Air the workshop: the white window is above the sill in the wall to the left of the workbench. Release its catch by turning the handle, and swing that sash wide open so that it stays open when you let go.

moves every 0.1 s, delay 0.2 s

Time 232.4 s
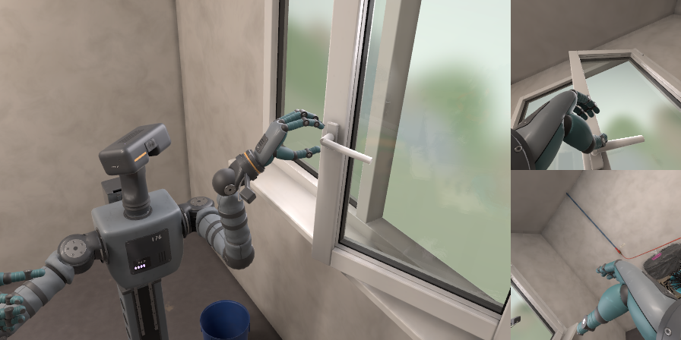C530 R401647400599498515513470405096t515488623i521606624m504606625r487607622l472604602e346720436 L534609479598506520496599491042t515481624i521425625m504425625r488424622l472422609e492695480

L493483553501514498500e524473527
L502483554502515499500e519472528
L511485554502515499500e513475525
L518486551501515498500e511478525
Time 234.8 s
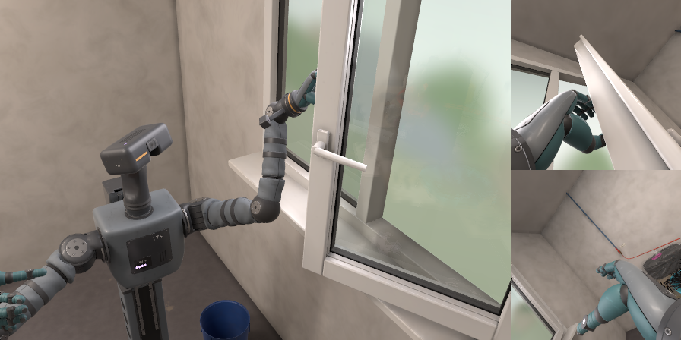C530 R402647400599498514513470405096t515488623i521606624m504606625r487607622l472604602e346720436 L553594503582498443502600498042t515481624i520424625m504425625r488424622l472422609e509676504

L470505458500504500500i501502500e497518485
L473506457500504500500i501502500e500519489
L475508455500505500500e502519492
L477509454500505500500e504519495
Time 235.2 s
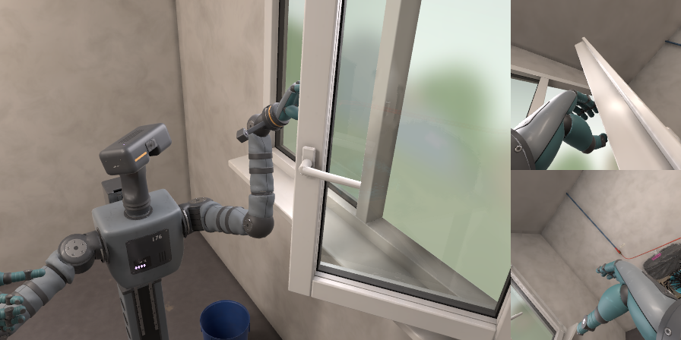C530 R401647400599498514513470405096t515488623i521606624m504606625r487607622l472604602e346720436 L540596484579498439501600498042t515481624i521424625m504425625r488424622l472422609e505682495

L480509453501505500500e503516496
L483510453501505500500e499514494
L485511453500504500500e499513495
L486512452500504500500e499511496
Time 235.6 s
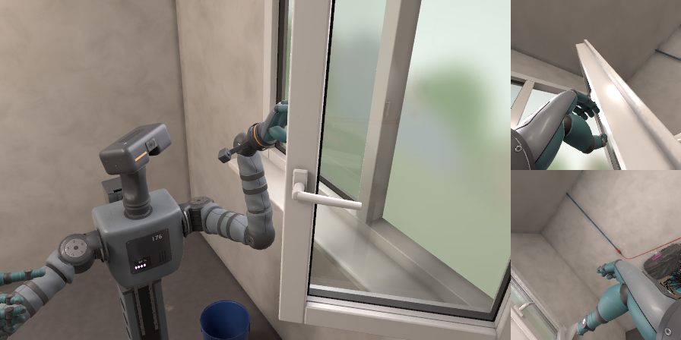C530 R401647400599498514513470405096t515488623i521606624m504606625r487607622l472604602e346720436 L530600463575498434501600499042t515481624i521425626m504425625r488424622l472422609e506689492

L489514452500505500500e499510496
L491515451500505500500e499508497
L494514453500504500500e498505497
L497514455500504500500e497503497
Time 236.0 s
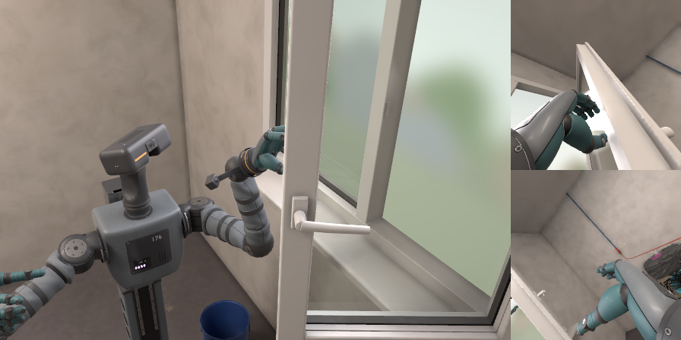C530 R401647400599498514513470405096t515488623i521606624m504606625r487607622l472604602e346720436 L524606440570498429501600498042t515481624i521425626m504425625r488424622l472422609e505694490

L499514460500504500500e498501498
L500513464500503500500e495500496
L501511470499503500500i499500500
L501510473500503500500i499499500
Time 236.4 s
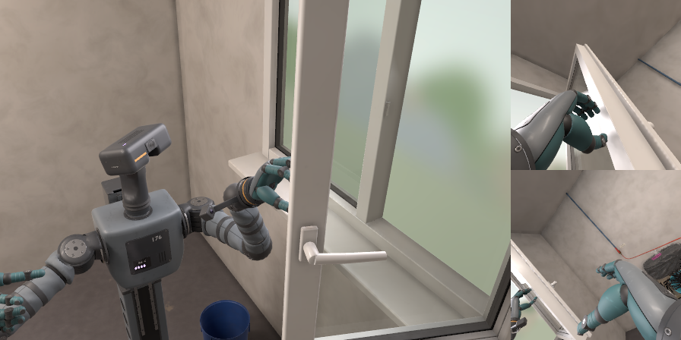C530 R401647400599498514513470405096t515488623i521606624m504606625r487607622l472604602e345720436 L522612420566499425501600499041t515481624i522426625m504425625r488424622l472422609e504695489

L502509477500502500500
L502508481500502500500
L503507487
L503505491500501500500
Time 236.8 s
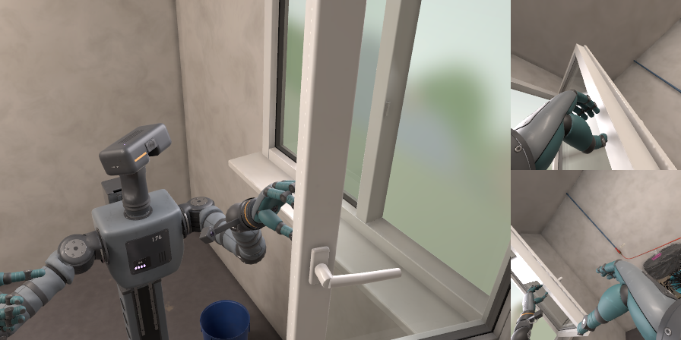C530 R401647400599498514513470405096t515488623i521606624m504606625r487607622l472604602e345720436 L523617407564498423501600499042t515481624i521425625m504425625r488424622l472422609e500695485

L502503494
L500501497
L500501500
hold
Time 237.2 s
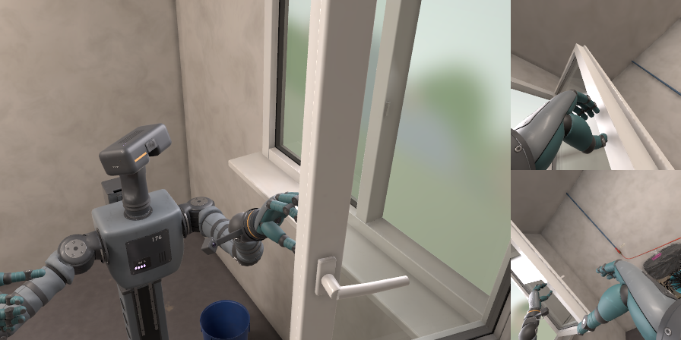C530 R401647400599498514513470405096t515488623i521606624m504606625r487607622l472604602e345720436 L524619402562498422501600499042t515481624i521424625m504425625r488424622l472422609e498695484

hold
Li501501500
hold
L501499503
L500498503
L500498503
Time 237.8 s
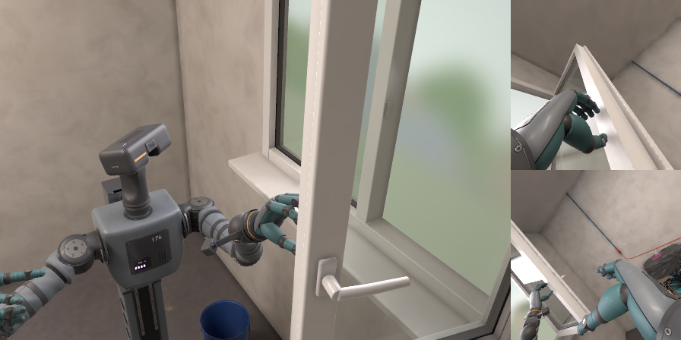C530 R401647400599498514513470405096t515488623i521606624m504606625r487607622l472604602e345720436 L523619402562498422501600499042t515481624i521425626m504425625r488424622l472422609e497695483

hold
hold
L498500510t500505500i499494500m500495500r500495500l501496500
L496500518t500511500i499489500m500489500r500489500l501490500
L493502528t500516500i500484500m500485500r500485500l500487499
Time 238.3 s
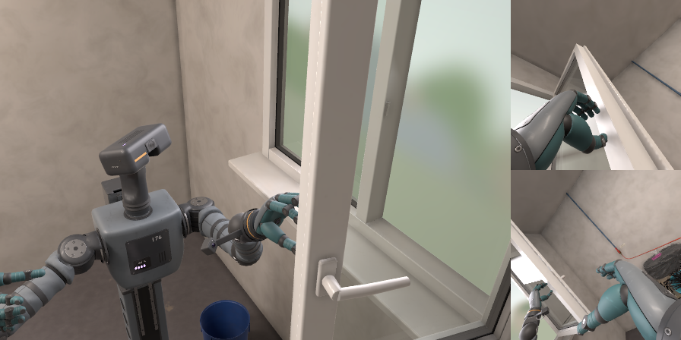C530 R401647400599498514513470405096t515488623i521606624m504606625r487607622l472604602e345720436 L523618402562498422501600499041t515481624i522425625m504425625r488424622l472422609e497695483

L491504535t500518500i500483500m500483500r500483500l500486497e520512513
L490507539t500518499i500483499m500482500r500486500l500487495e521512515
L489510539t501516498i500488499m500484500r500488500l500488494e517515513
L488513538500501500500r500492500l500492496
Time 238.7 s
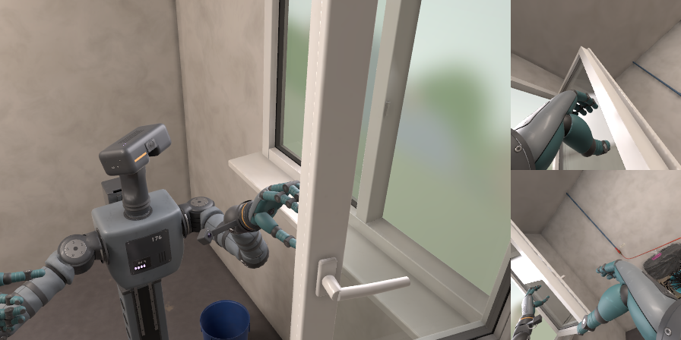C530 R401647400599498515513470405096t515488623i521606624m504606625r487607622l472604602e345720436 L520619412563498422501600499073t515497625i521409626m504410625r487409622l472408608e504700487

L489515536i500495499r500493500
L491516533t500501500
L493515529
L495512521
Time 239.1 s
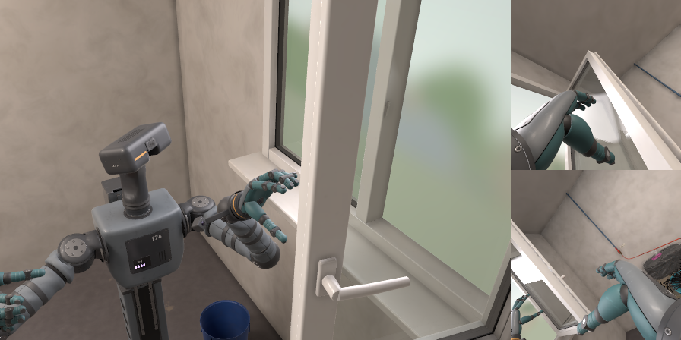C530 R401647400599498515513470405096t515488623i521606624m504606625r487607622l472604602e345720437 L515625428562498421502600498096t515512623i521396625m504394625r487396622l472396602e511707493

L497508514
L498504508
hold
L501500502
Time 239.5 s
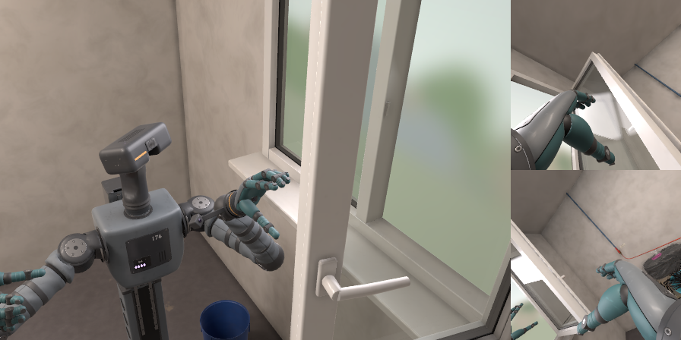C530 R401647400599498515513470405096t515488623i521606624m504606625r487607622l472604602e345720437 L512631437562498422501600498096t515512623i521394624m504394625r487393622l472396602e513712497

hold
hold
hold
hold
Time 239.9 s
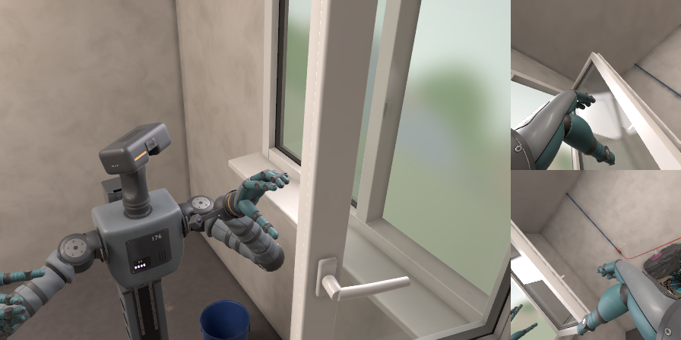C530 R401647400599498515513470405096t515488623i521606624m504606625r487607622l472604602e345720437 L512631438562498422501600499096t515512623i521394624m504394625r487393622l472396602e514712497

hold
hold
hold
hold
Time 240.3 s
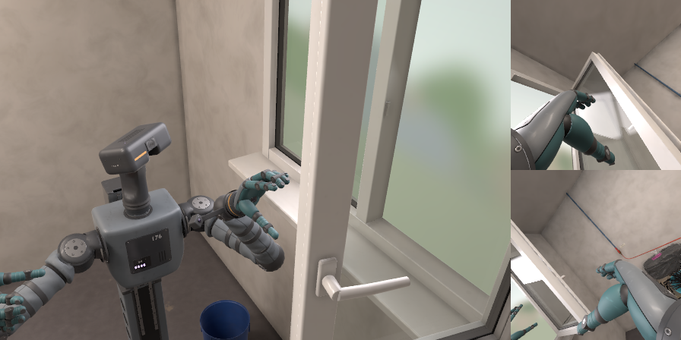C530 R401647400599498515513470405096t515488623i521606624m504606625r487607622l472604602e345720437 L512631438562498422501600499096t515512623i521394624m504394625r487393622l472396602e514712497

hold
hold
hold
hold
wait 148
done
